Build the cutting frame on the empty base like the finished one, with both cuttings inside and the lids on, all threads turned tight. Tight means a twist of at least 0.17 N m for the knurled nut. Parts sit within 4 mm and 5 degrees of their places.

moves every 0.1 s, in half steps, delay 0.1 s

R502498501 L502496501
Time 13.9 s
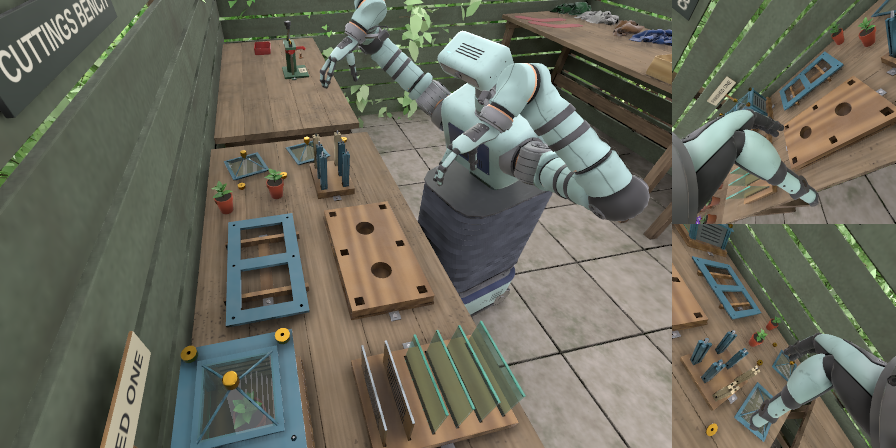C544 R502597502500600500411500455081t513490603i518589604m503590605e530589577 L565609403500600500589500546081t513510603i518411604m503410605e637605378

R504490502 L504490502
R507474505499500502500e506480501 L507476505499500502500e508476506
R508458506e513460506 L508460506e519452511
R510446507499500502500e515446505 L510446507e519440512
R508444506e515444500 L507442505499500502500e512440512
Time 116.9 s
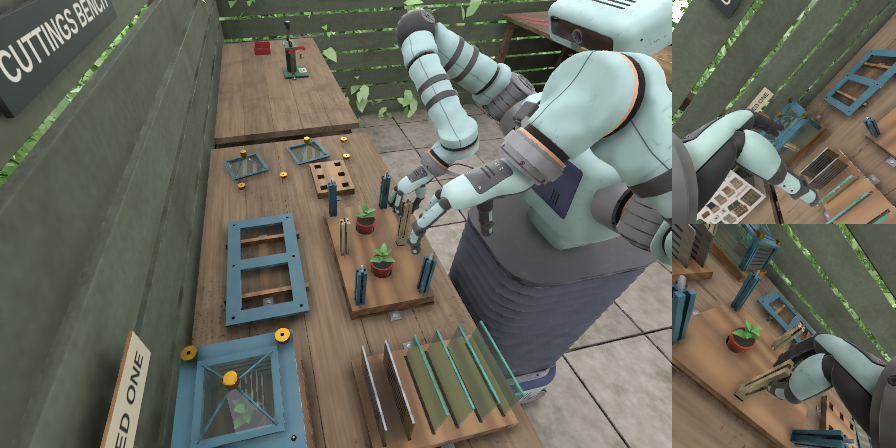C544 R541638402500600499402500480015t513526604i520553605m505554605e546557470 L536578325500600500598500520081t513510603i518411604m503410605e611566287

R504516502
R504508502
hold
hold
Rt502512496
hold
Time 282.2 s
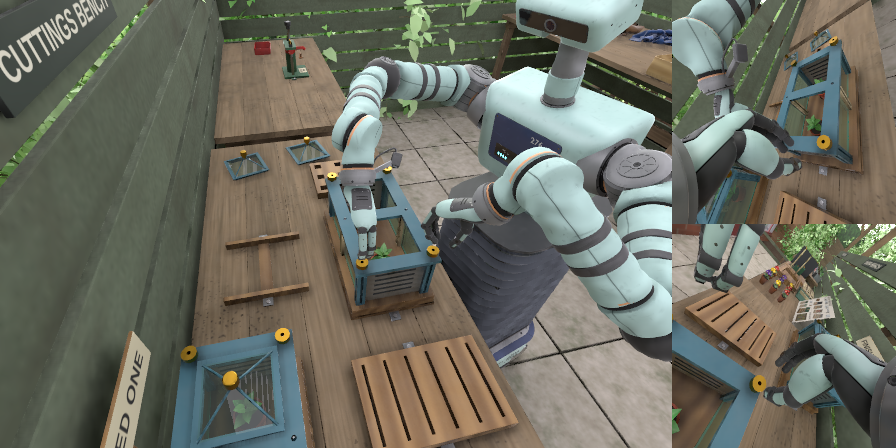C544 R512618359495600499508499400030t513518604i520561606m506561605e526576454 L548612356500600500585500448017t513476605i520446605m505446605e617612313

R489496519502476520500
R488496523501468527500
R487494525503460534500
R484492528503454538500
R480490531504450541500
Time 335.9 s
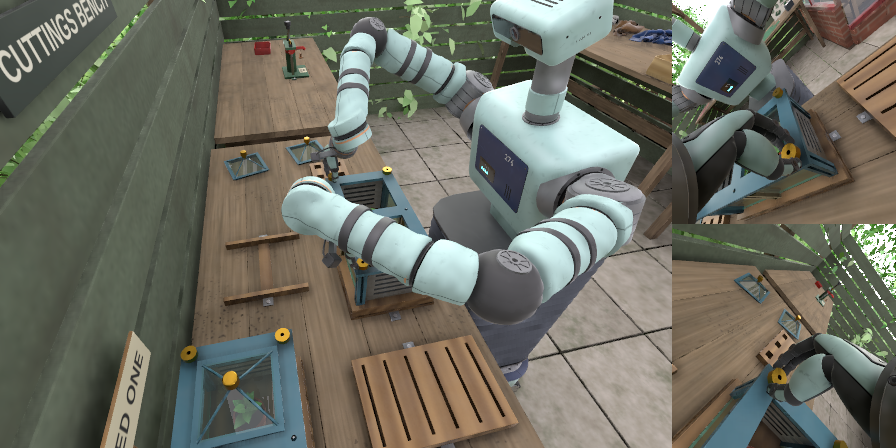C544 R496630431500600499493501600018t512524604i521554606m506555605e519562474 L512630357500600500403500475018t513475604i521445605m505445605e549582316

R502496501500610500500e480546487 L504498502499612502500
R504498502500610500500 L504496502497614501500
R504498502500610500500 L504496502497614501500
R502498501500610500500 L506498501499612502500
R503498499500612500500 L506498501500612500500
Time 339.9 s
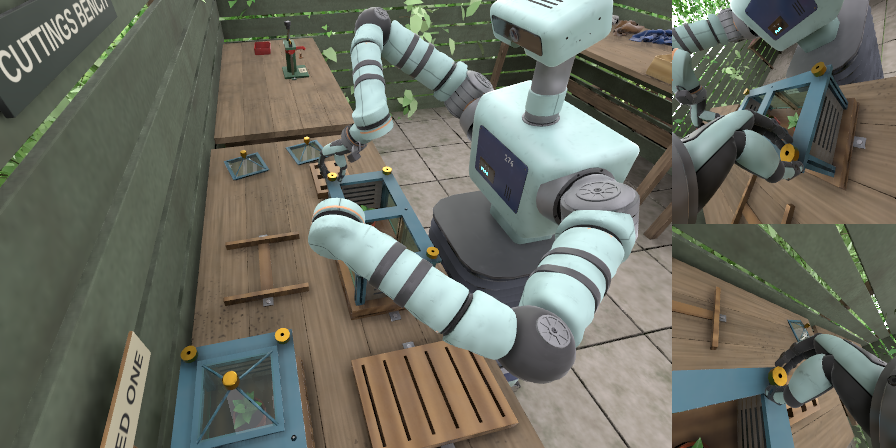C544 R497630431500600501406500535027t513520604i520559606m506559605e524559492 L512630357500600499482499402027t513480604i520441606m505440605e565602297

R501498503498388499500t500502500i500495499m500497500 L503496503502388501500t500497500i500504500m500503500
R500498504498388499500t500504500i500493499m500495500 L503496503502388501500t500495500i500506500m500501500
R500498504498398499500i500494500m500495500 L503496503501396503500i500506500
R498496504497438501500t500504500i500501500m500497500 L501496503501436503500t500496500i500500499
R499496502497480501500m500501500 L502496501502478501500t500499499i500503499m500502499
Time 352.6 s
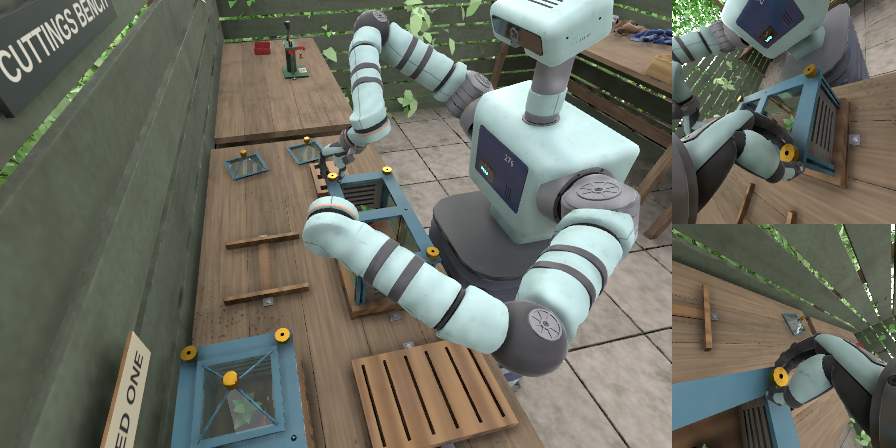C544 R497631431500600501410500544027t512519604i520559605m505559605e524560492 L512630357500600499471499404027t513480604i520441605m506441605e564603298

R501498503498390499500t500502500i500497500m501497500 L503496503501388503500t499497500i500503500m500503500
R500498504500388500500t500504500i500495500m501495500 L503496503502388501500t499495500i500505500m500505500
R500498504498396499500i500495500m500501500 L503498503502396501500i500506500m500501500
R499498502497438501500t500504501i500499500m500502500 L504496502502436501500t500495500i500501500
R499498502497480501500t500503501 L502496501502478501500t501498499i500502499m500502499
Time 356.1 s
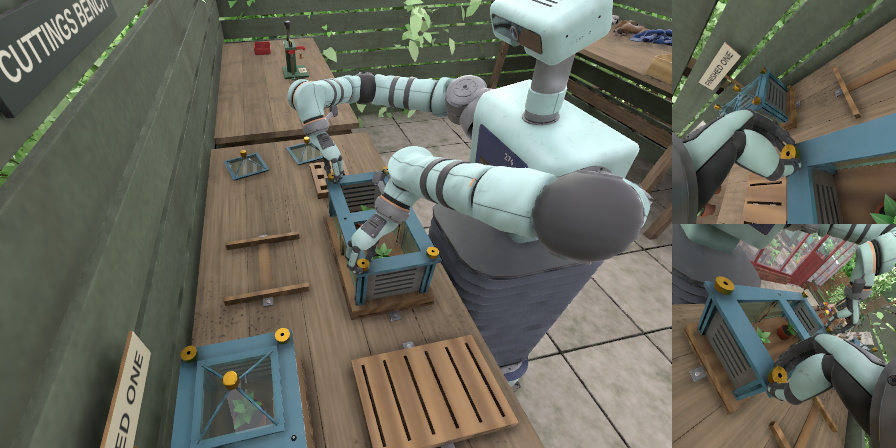C544 R496631432501600501531501405018t512525604i520555605m506555605e524607513 L512631358500600500588500548018t514476604i520447605m505445605e569560306

R503496497498604504500t503507499i499494499e528520536 L503498497502606501500t498493498i500503499
R503496497497568503500t501502500i500498500m500499500 L503496497502570501500t499498500i500501500m500501500
R503496497497522503500t499500500i500501500m500501500 L502496496502522501500t500501500i500499500m500499500
R503498499501460503500t500499500i500502500m500502500 L501498498502462501500t500502500
R503498499502410501500t500498500i500502500m500502500 L502498501502412501500t500502500i499499500m500498500
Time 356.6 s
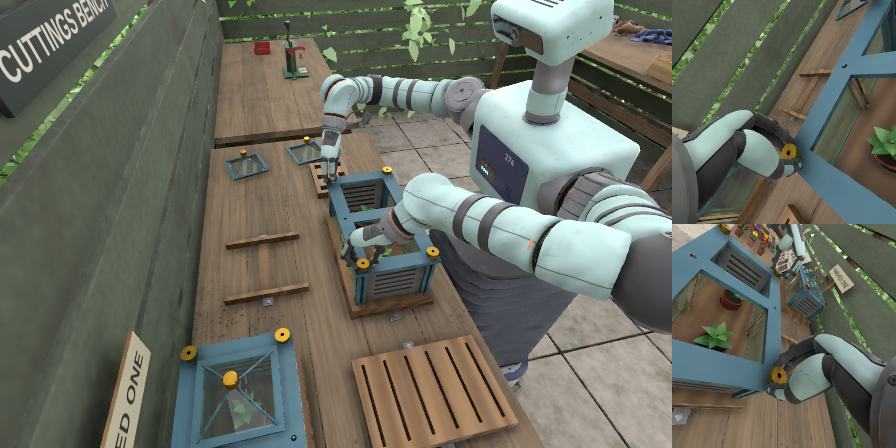C544 R496631432500600500475500403020t512524605i521556606m506556605e528609517 L512631357500600499600500492020t514477604i521445606m505444605e576564299

R501498498500390500500t500498500i500502500m500503500 L501498503502390501500t500503500i499498500m500497500
R500496500499386502500t500498500 L501498503499386502500
R503496499499388502500i500502500 L502496501499386502500m500499500
R503496497499388502500t501498500m500499500 L502496501499386502500i500498500
R503496497501386503500m500500501 L502498501500388500500t499500500
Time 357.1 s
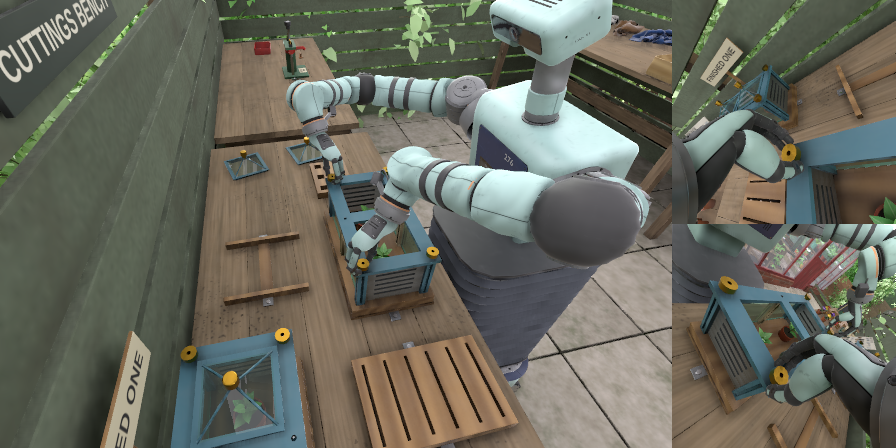C544 R496631432500600500571500429025t512521605i521559606m506559605e518600502 L512631358500600500557500582025t514480604i520443606m505441605e558559318

R503496499501386503500 L502498501500388500500
R503496497502388501500i499500499 L503498499500388500500t499500500
R503496497501388503500 L504498500500388500500
R503496499501388503500 L503498499500390500500
R503496499501386503500 L503498499500390500500
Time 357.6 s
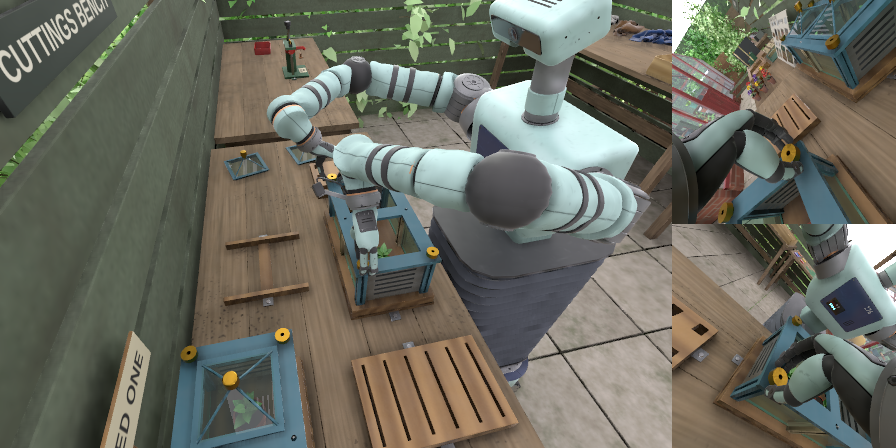C544 R496631431500600499592500539027t513520605i520559605m506559606e514580480 L512631358500600500445500583026t513480604i520441606m505441605e549564329

R503496499501386503500t500499500 L503498499500388500500e485554485
R504496500502386501500 L503498499499390502500
R504498500502386501500 L503498499499390502500
R504496500500388500500 L503498499502390501500
R504496500500388500500e513472516 L503498499502390501500
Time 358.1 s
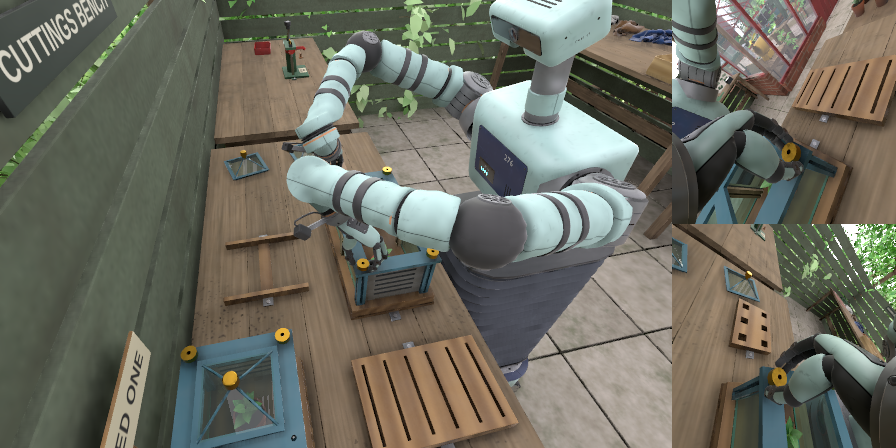C544 R496631431500600500519500598027t513519604i520559605m506559606e519564472 L512631358499600500400499502026t513480604i520441606m505441605e548581319

R504498502500388500500 L503498499500388500500e530588435
R504498502500388500500 L504500502500388500500
R502498501500388500500 L504500502500388500500
R502496501499390502500 L504496502502388501500
R503496503500390500500 L504496502501388503500
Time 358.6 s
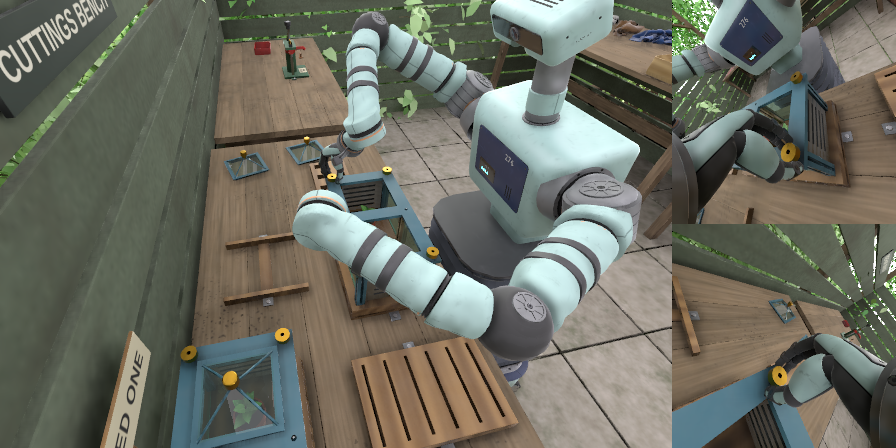C544 R496631431500600500415500553027t513519604i520559605m506559606e523559487 L512631357500600500461500408026t513480604i520441606m505441605e561602301

R503496503500390500500 L504498502499386502500
R502498505498390499500t500503500i500499500m500496499 L503498503500386500500t500497500i500504500m500503500
R502498505498390499500t500505500i500496500m500494499 L503496503502388501500t500495500i500506500m500505500e549528473
R500498504498398499500t500505500 L501496503502396501500i500501500m501500500
R498498504498436499500t500505500i500496500m499500500 L502496501504436502500t500496500
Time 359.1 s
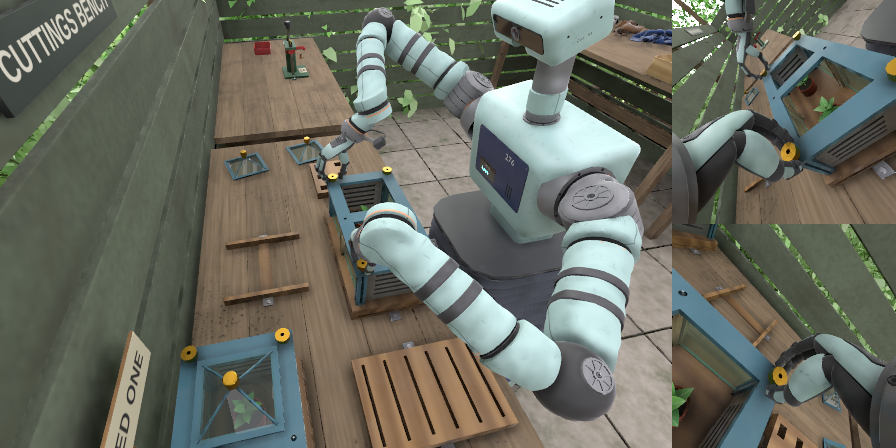C544 R497631431500600501408500461022t513523605i520557605m506556605e532565512 L512631357500600499553499415021t513477604i520444606m505444605e576610291

R498496499t500501500i500501500m500499500 L502496501502478501500t501498499i500504499m500502499
Rt500504499i500499500m500497499 Lt501495499i500507499m500505499
Rt501505498i500498499
Rt501506498 Lt500494498i499504499
Rt501507498i500497499m500496499
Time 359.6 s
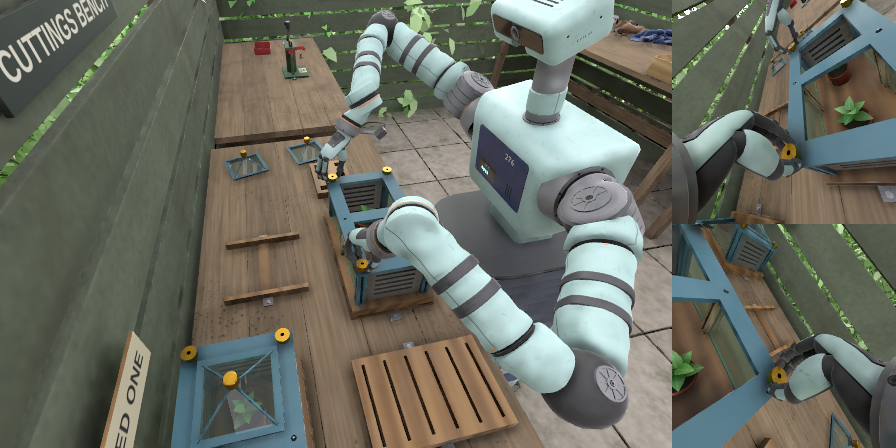C544 R497631431500600500416500445019t512525604i520556605m506555605e533566514 L512630357500600500568500427018t513476604i520446606m506445605e576610291

L504498500
hold
L504498500
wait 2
R503496499500548500500t502507499i499497500 L503498499500548500500
R503496499500596500500t502508498 L503498499498596499500
R502496496500612500500m499495498 L501498498500612500500
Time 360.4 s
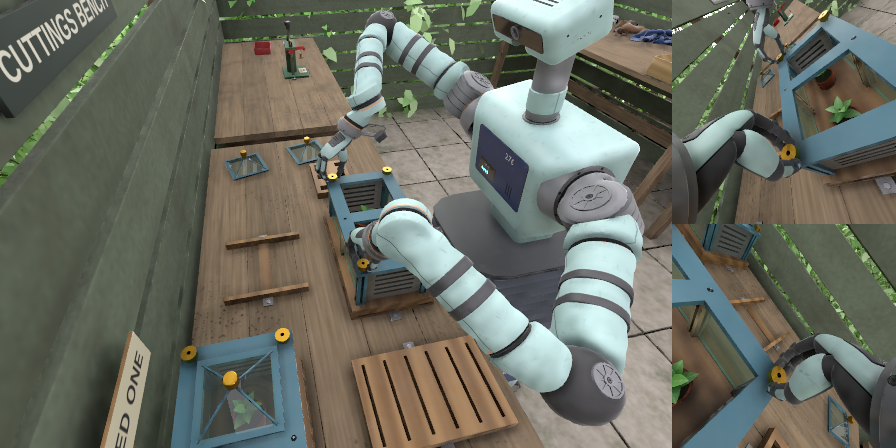C544 R497631431500600500402500478018t513525604i520556605m506555605e529564508 L513631357500600499538499408018t513476604i520446605m506445605e573609292

R502496496500614500500t502509498i499496499 L501498498500614500500t501492499i500504499m500503499
R503496499502616501500 L500498500500614500500i499505499m500504499
R503496499502616501500 L499498502500614500500t501492498
R503498499502616501500 L501498503499614502500t500492498
R502498501500616500500 L501498503499614502500
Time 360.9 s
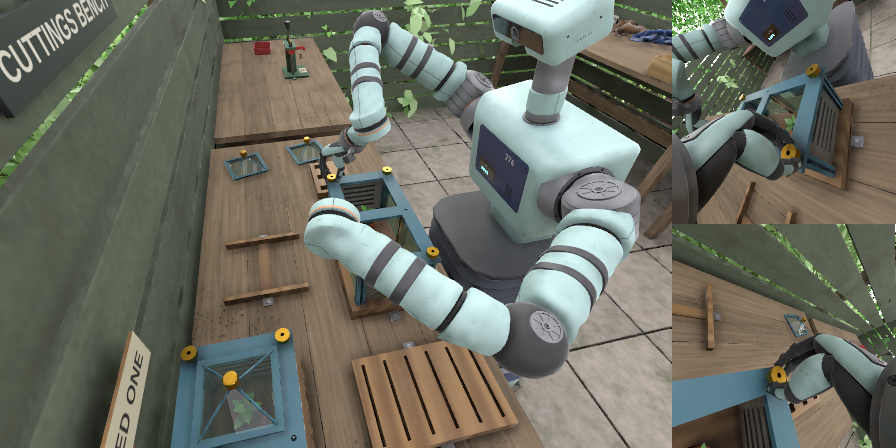C544 R496631431500600500436501576017t513525604i520556605m505554605e521560481 L512631357500600500436500423018t513476604i520446606m506445605e556596305

R502496501500614500500 L501498503499614502500
R502496501502614501500 L503498503499614502500
R504498502500614500500 L503498503497616501500
R504498502500612500500 L504498502497616503500
R501496503500612500500 L504498502498616504500
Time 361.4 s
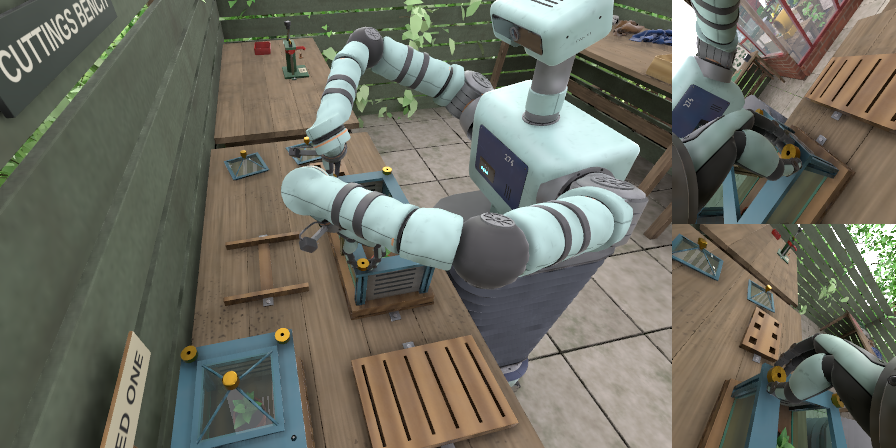C544 R496631431500600500549500587017t513525604i520556605m505554605e517567472 L512631358499600500405499532018t513476604i520446606m506445605e547575323

R501498503499612502500 L504498502497616501500
R503498503500612500500e481574544 L504498502498614499500
R503498503500612500500 L504498500500614500500e513466506
R503498503500612500500 L504498500500616500500
R504498502499614502500 L506498501499616502500t498491498
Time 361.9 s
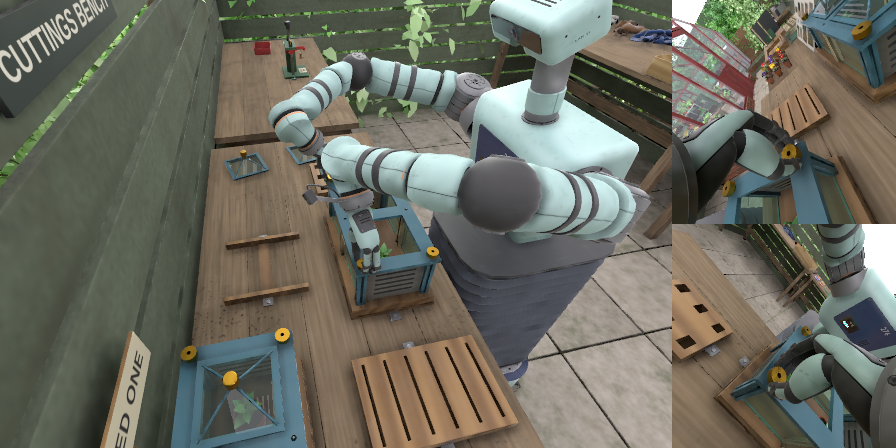C544 R496631431500600500600500509017t512525605i520556605m505554605e513587485 L512631358500600500474500597018t515476604i519446606m506446605e551562328

R504498502499614502500 L504498500499614502500
R504498502497612501500 L504498500500614500500t496491498i500505499
R504498502497614501500 L505498498500614500500e545506430
R504498500497614501500e537552575 L504498500502614501500t497490497m500501499
R504498500497614501500t508509498 L503498499503614499500
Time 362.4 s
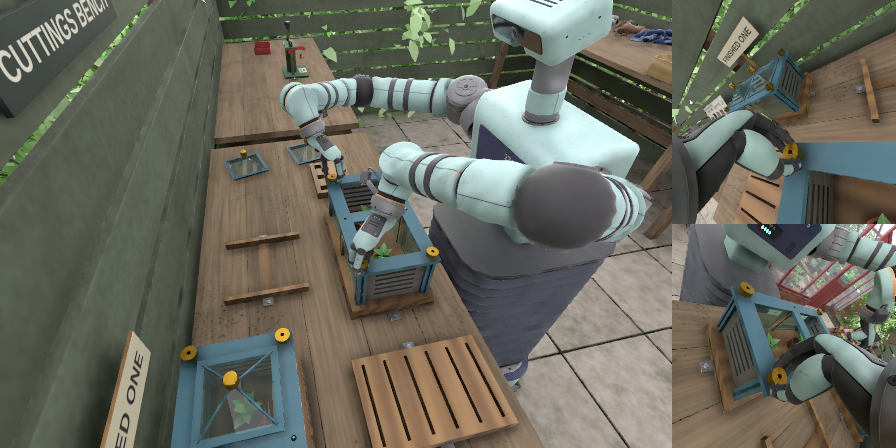C544 R496631431500600501554501416018t510525604i520555605m505555605e521606507 L512631357500600500574500568018t514476605i520444606m506447605e563559312

R504496500497606501500 L504496502500606500500
R504494500497564501500 L504496502499564502500t497492498i499507498
R504496500497522501500 L503498499502522501500
R504496500499504502500
hold
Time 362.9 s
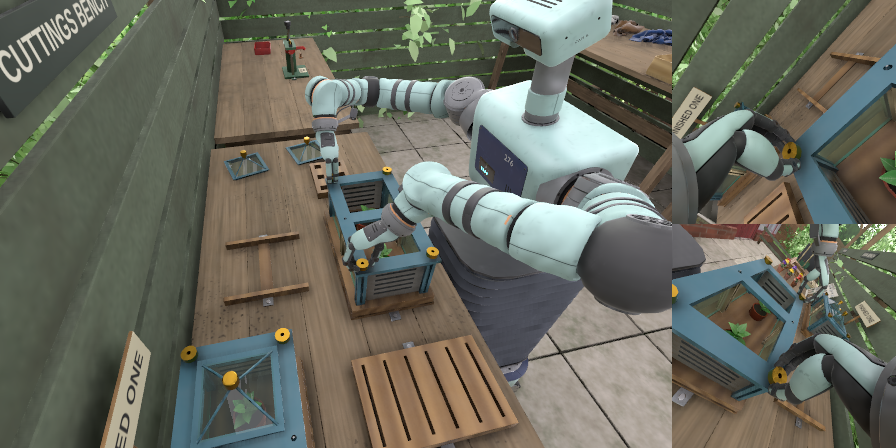C544 R496631431501600500505500400018t510525604i520555605m505555605e526610515 L512631357500600500597501523017t511475604i520445606m506445605e572563302

hold
R504496500501534503500 L504496500500534500500
R504496500501562503500t508510497 L504496500500564500500
R507496499499544502500 L504496500500546500500t501492498i499507498m500502500
Rt505508498m500495499
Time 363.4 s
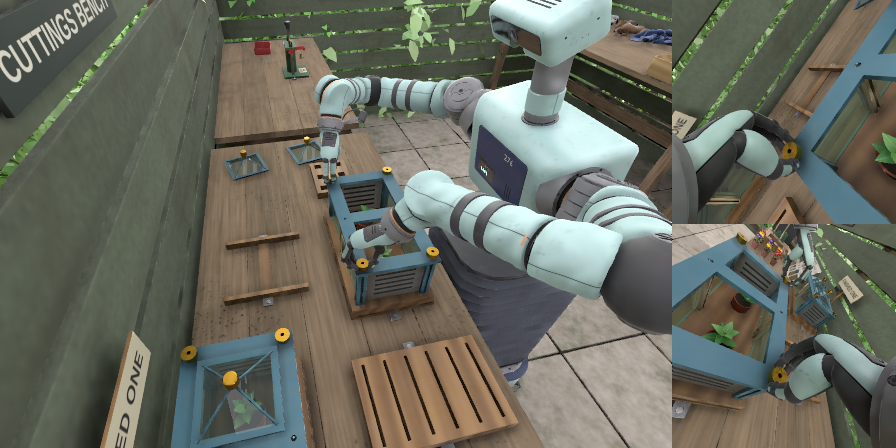C544 R496631431501600500475500403018t514525604i520555605m505555605e528610518 L512631357500600500600500493017t512474604i521443606m506446605e577566297

R502496501499502502500t502507499i499498500m501496499 L503498503500504500500
Rt502508498m501495498 Lt500493498i499510497
Ri499497499m500494498
Rt501507498i500497499m500495498 Lt500495498i499507498
Rt500503500i500499500m500499500 Lt500498500i500502500m500501500
Rt500499500i500501500m500501500 Lt500501500i500499500m500499500
Ri500502500m500502500 Lt500501500i500499500m500498500
Rt501498500i500502500m500502500 Lt500502500i500498500m500497500
Rt501498500i500503500m500502500 Lt500503500i500498500m500497500
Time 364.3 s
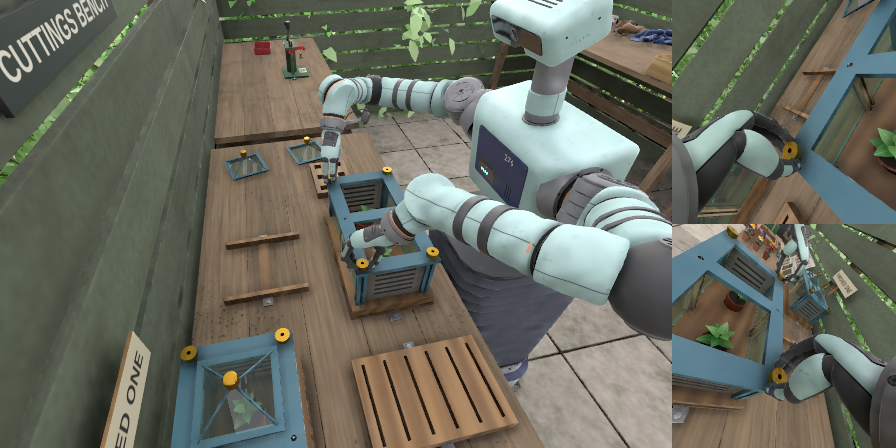C544 R496631431500600500475500403023t514522605i520557605m505558606e528610518 L512631357500600500600500491022t512477604i521441606m505443605e578566297

Rt500497500i500503500m500503500 Lt500503500i500497500m500497500
Rt500497500i500501500m500502500 Lm500497500
Rt499498500
Lt500501500m500499500
R503496499500494500500m500499500 L502496501500494500500i499501499m500501500
R503498499500460500500m500499499 L502498501500460500500t500501500i499502499m500501500
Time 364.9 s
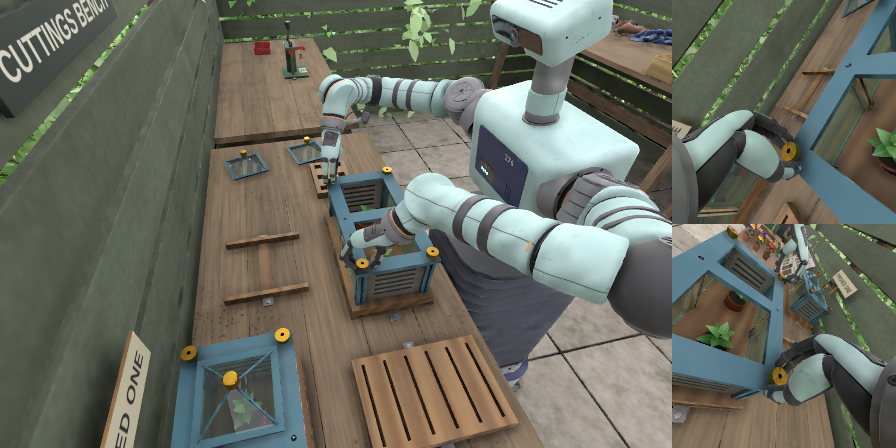C544 R496631431500600500475500403027t513520605i520559605m505560606e528610518 L512631357500600500600500492027t512479604i521438606m505440605e577566297

R502498501502424501500 L501498503500422500500e448476545
R499498502502410501500e472492459 L501498503500406500500t501501500i500501500
R500498500500408500500 L499496502499404502500
R503496499500406500500 L502496501499404502500
R503496499500406500500 L502496501500404500500
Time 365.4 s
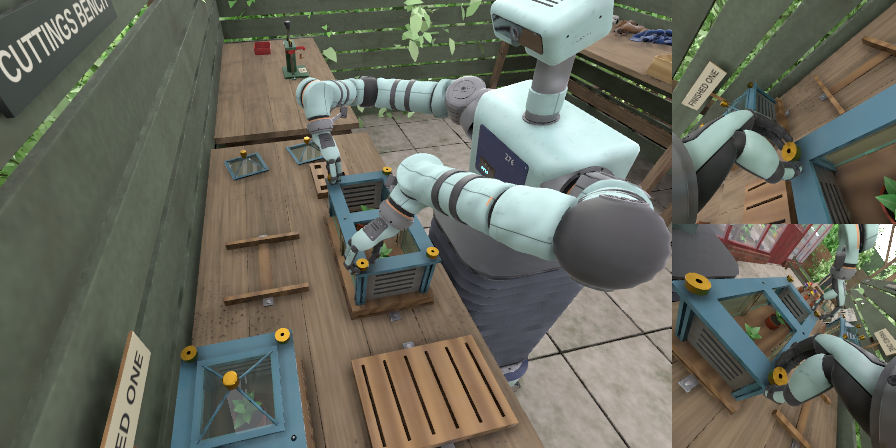C544 R496631431500600500547500412027t513520605i520559605m505559605e521605507 L512631358500600500578500563027t513480604i520440606m505441605e562560312

R503496499499406502500 L503498499500404500500
R503496497499414502500t499504499i500497500m500498500 L503498499498412499500t500498500i500504500m500503500
R503496497499446502500t499506499i500495500m500496500 L502496501498446499500t500496500i500506500m500505500
R503496499t500506500i500495500m500496500 L504496502i500506500m500505500
Rt500501500i500495500m500496500 L504496500499498502500t500496500i500506500m500505500
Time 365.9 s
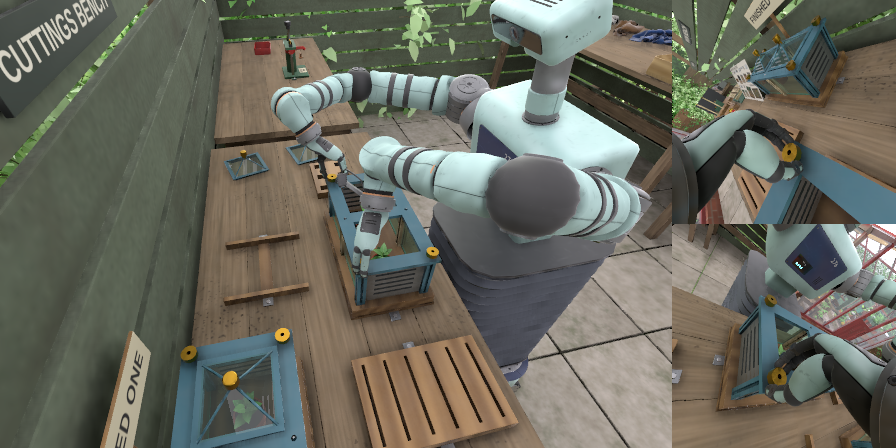C544 R496631431500600499592500462021t513523604i520556605m505556605e515596496 L512631358500600500519500598021t513478604i520444606m505444605e554560323

R504496500502500501500t500498500i500500499m500496500 Lt500496499i500504499m500502499
Rt501506498i499497499m500498499 Lt501483495i498510497m500508497
Rt502520494i499491497m500494497 Lt503472489i497515494m499513494
Rt503530488i498485496m499489495 Lt503469486i497517493m499514493
R502496501500504500500t502524491i498488496m500491496 L504496502500504500500t503471488
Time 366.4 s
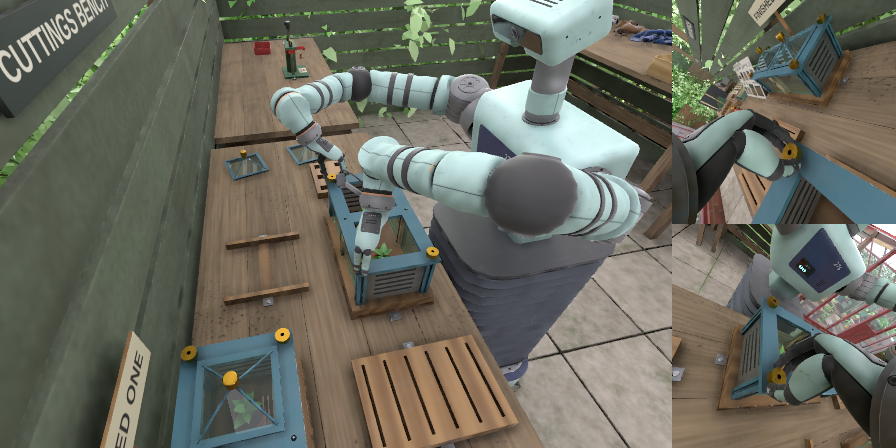C544 R496631431500600500593500462017t513525604i520554605m505554605e515596495 L512631358500600500519500598016t513475604i520446606m505447605e554560323

R504496502500518500500m500491496 L504496500500518500500t502478492i498513496m500510496
R504496500499532502500i498487496 L503496499500532500500
R504496500499538502500t504523491m499490496 L503496499500538500500
R504496500500538500500 L502496501500540500500t500475490i497515494m500510495
R503496499500538500500 L502496501500540500500t499473489i497517494m500511495
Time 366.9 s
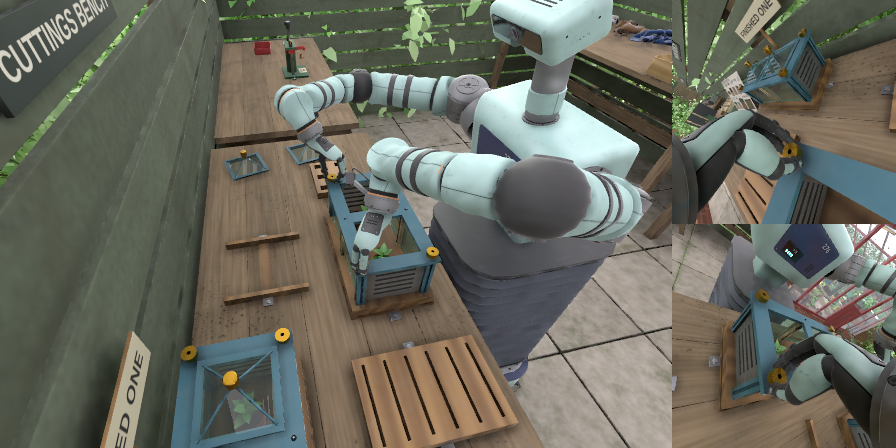C544 R496631431499600500581501441016t509525604i521553605m505554605e517600501 L512631358500600500542500591016t516475604i520446606m504448605e558559319

R503496499498536499500t509526489i497488495m500488495 L503496499500536500500t499472487i497518493m501513494
R502496501498524499500t510529487i497486495m500487494 L504496502500522500500t498472487
Rt511531485i497486494m500486493 Lt497473488
R503496499i497485494m499486493 L502496501
Rt512530486 Lt496474488m499512494
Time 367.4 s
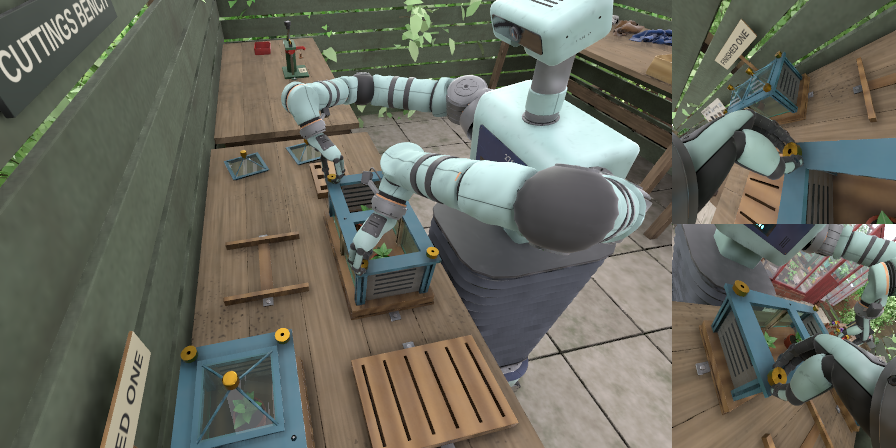C544 R496631431500600500566500425014t508526604i521552605m506554604e519603505 L512631358500600500560500580015t517475604i520446606m506447605e560558316

Rt512529487 L504496502500502500500t495475490i498516494m499511495
R504496500500510500500 L504498502500510500500
R504496500500518500500t513528488i496487495m499487495 L502498501502518501500t495477490
R504496502500522500500t513527488m499488495 L504496500502522501500t494477491i497515495
R504496502500522500500i497487495 L504496500500522500500
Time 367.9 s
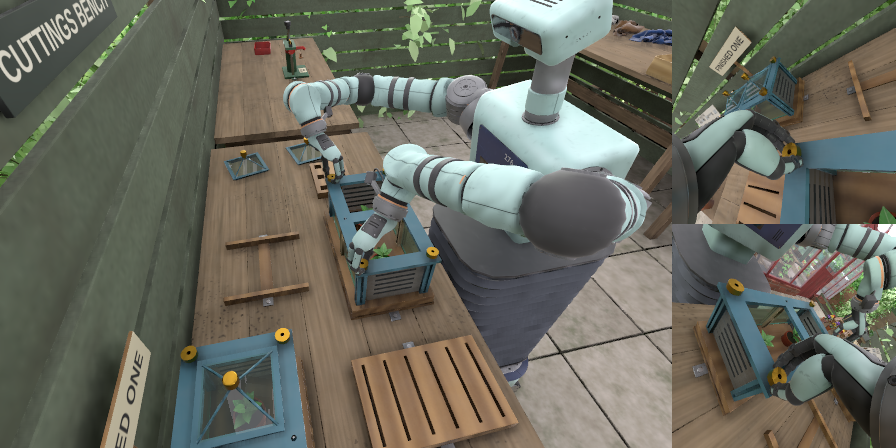C544 R496631431500600500558500419015t508526604i520553605m505554605e520604507 L512631358499600500568500573015t516475604i520446606m505447605e562559314

R503496499500522500500 L504496502500522500500t494477490
R503496499499522502500t513527488 L504496502500522500500
R504496502499524502500e507516509 L504496500500522500500
R504496502500522500500 L504496500500522500500t494475489i498517494m500512494
L504498500500514500500t493474488i498518493m500513494
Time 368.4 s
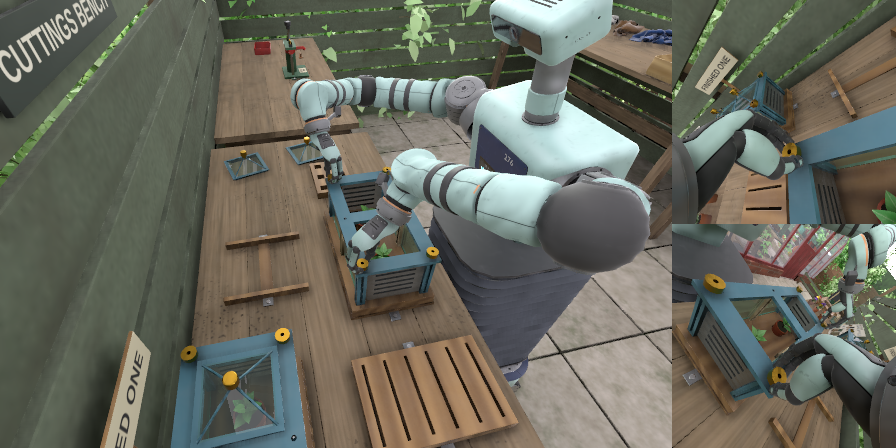C544 R496631431500600500540500409015t509526604i521553605m505554605e522607510 L512631358500600500582500558015t517474604i519446606m505447605e565560310

R504496500500506500500t514527488
hold
hold
R504496500502508501500t515526488 L504496500500510500500
R504496500500516500500 L504496500500518500500t492473487
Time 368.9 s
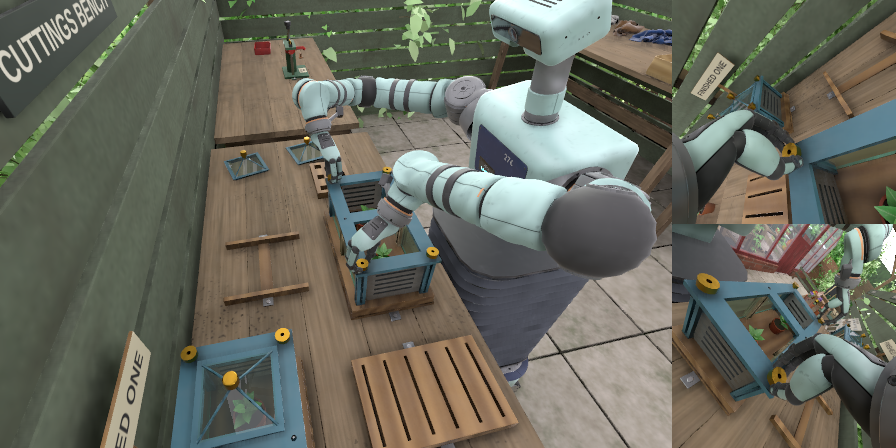C544 R496631431500600500537500407015t509526604i521553605m505554605e523607510 L512631358500600500584501554015t517475604i519446606m506447605e566560309

R504496500500512500500 L504496500500520500500
Rt516527488 L504496500500522500500
L504496500500522500500
R504496502500504500500 L504496500500522500500
R504496502500510500500 L506496501500522500500t491472487
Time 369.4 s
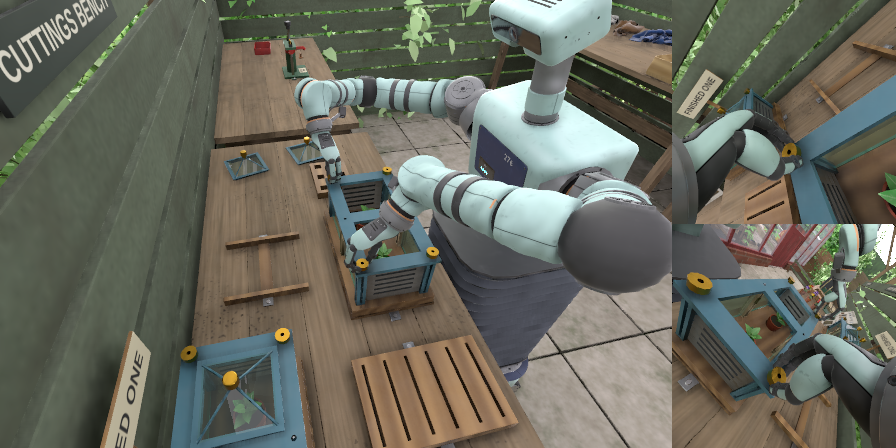C544 R496631431500600500532500405015t510526604i521553605m505554605e523608511 L512631358500600499593501537015t517475604i519446606m506447605e569561305

R504496500500516500500 L506496501500520500500
R506496501499512502500t516527487i496485494 L504496500500514500500
Ri496484494m500491496 Lt490472487
R506496502500502500500 Lt500476490m499511495
Rt515526488i497485494m500493496 Lt508489497
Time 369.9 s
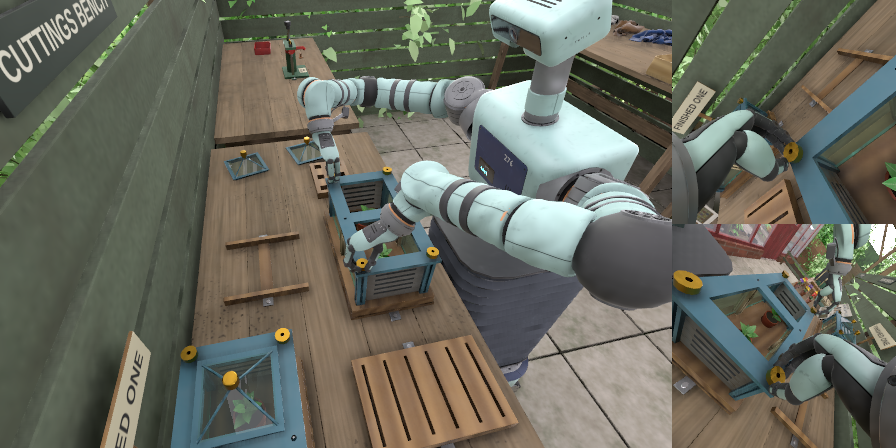C544 R495631431500600500525500403014t511526604i521554605m504550604e524608512 L511631357499600499596501528000t502455596i519449605m506452604e571562303

L510496507t511501502i499511496m499506497
R508498501t511520493i497487496m500495498 Lt511505504i499508498m499504498
Rt504507498i499495499m500498499 L510492507t510508505i499506498m500502499
Rt500499500i500501500m500501500 L510488507t507509505i499506498m500502499
Rt501499500m500501500 L510486507t507511505i499505498m500501499
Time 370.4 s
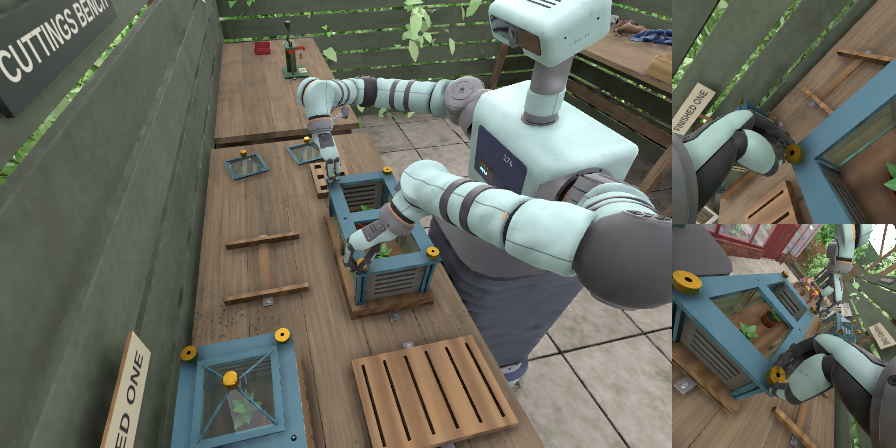C544 R496631431500600500525500403016t509524604i521555605m504551604e524608512 L512630357499600499596501528000t504457597i520448606m505451604e572562303

Rt502499500i500502500m500502500 L509484508t507515506i500501499m500498500
Rt502499500i500503500m500503500 L507482509t507519506i500497499m500493501
Rt502495500i500506500m500507501 L506484507t506514505i500499500m500495501
Rt503493500m501509501 Lt503513502i500493500m500492500
Rt502495500i499502500m501508501 L501496498t501510501i500492500m500492500
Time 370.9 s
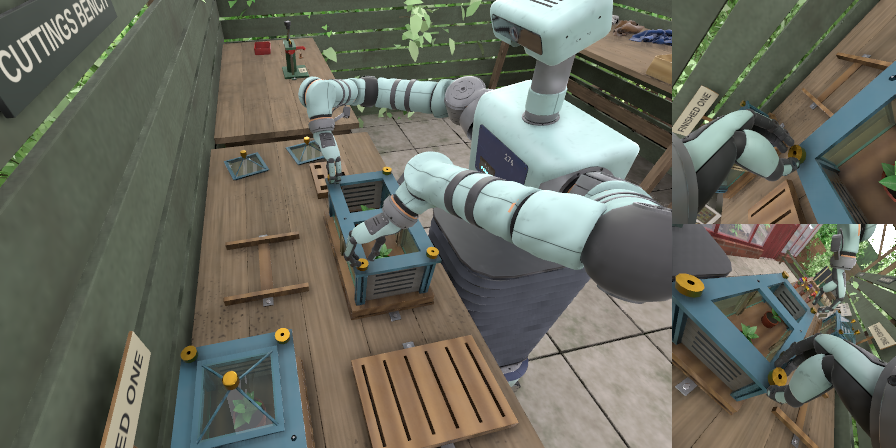C544 R497631431500600500525500403028t511519604i521561605m504559605e524608513 L513627358499600499596501528020t513476604i520444605m505444605e572561303

Rt501498500m501504501 Lm500494500
Rm501500500
R502496501
hold
hold
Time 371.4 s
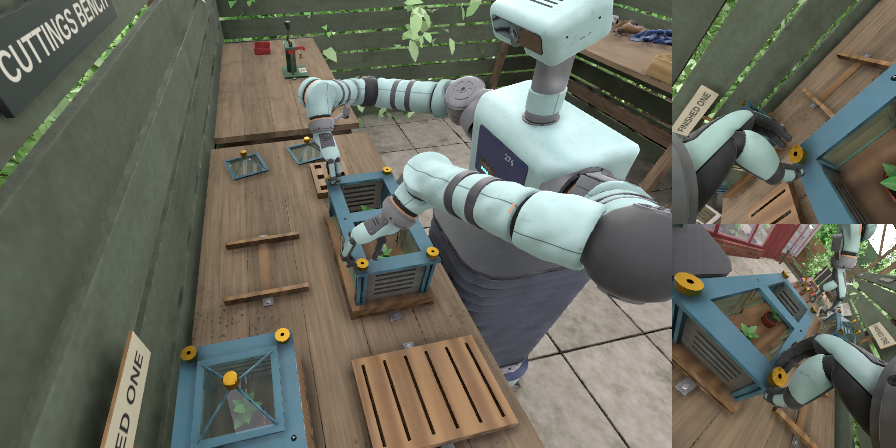C544 R496631431500600500525500403032t512517604i520561605m506561605e524608512 L513627358500600499596501528033t512483604i520438605m505438605e572561303

L502498501
L502504501
L503512499
L503514499
L502512501
L502506501
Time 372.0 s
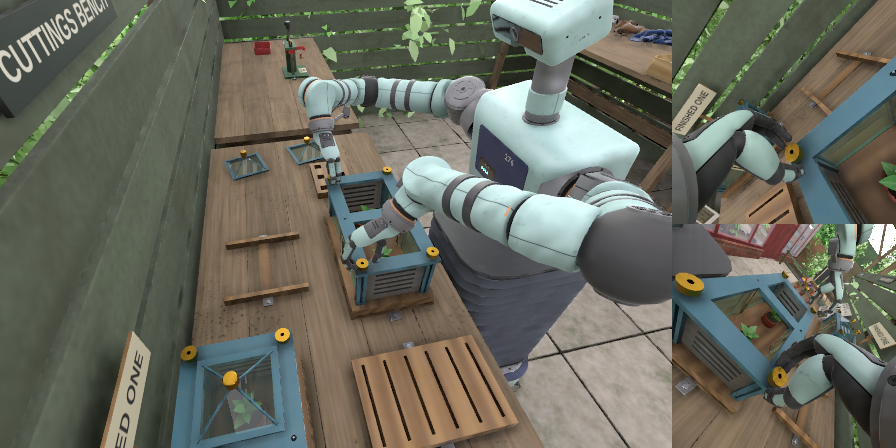C544 R496631431500600500525500403032t512517604i520561605m506561605e524608512 L512630358500600499596501528033t512484604i520438605m505438605e571562303

L503500499
hold
hold
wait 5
R503476499 L501472498
R503454499 L502444496502496501500
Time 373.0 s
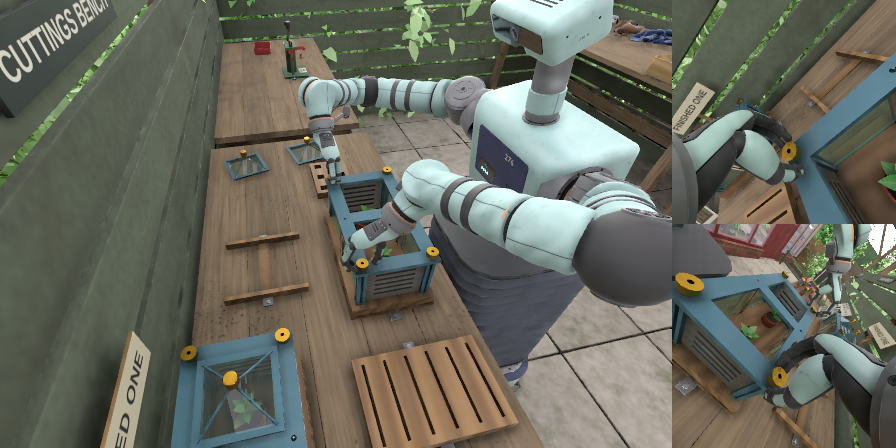C544 R496629431500600500525500403032t512517604i520561605m506561605e524608512 L512629358500600499596501528033t512484604i520438605m505438605e572561303

R504438500 L509430480502486501500
R504428500 L514428458500474500500
R504426500 L519440432500468500500
R502430501 L524454410500468500500
R501442498 L526464400498466499500
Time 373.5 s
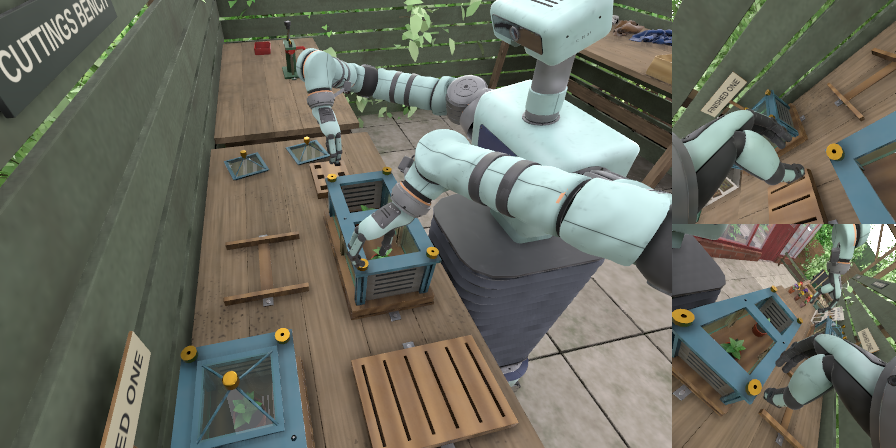C544 R496611431500600500525500403032t512517604i520561605m506561605e522598510 L516612343499600501587501549033t512484604i520438605m505438605e585557298

R503456499 L527466398498466499500
R502474501 L527466398498466499500
R502490501 L525466402498466499500
L524468410498468499500
L522470418498472499500
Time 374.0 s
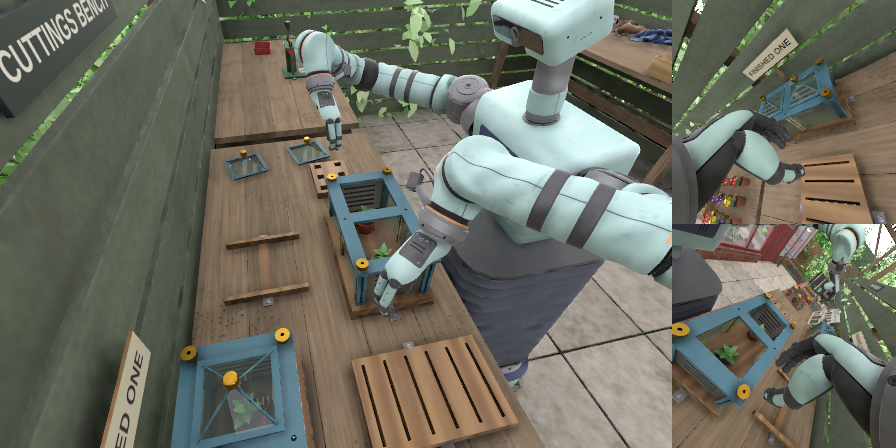C544 R496606431500600500525500403032t512517604i520561605m506561605e521594509 L523603314499600501566500575033t512484604i520438605m505438605e601561291

L519476430498476499500
L516480444498480499500
L510486463498486499500
L508490477498492499500
L505492489
